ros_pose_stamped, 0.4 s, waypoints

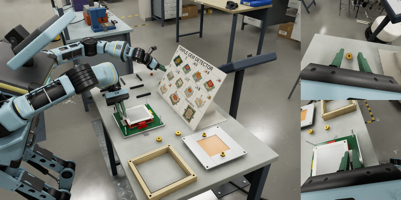R 499 -50 61, 20 -68 -71, -96 -28 0, 10. L 782 408 62, 78 15 -60, 19 -98 0, 42. Base. Camera 554 -1004 749, 7 84 -54, 99 -12 -5
right_pose: {position: {x: 0.4990, y: -0.0498, z: 0.0609}, orientation: {x: 0.737, y: -0.556, z: 0.308, w: 0.229}}
right_gripper: {position: 0.0103}
left_pose: {position: {x: 0.7817, y: 0.4077, z: 0.0622}, orientation: {x: -0.891, y: -0.083, z: -0.444, w: 0.043}}
left_gripper: {position: 0.0423}
base: {forward: 0.0000, left: 0.0000, turn_left: 0.000}

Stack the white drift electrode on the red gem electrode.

right_pose: {position: {x: 0.4988, y: -0.0492, z: 0.0469}, orientation: {x: 0.737, y: -0.557, z: 0.308, w: 0.229}}
right_gripper: {position: 0.0000}
left_pose: {position: {x: 0.7815, y: 0.4075, z: 0.0628}, orientation: {x: -0.891, y: -0.083, z: -0.444, w: 0.042}}
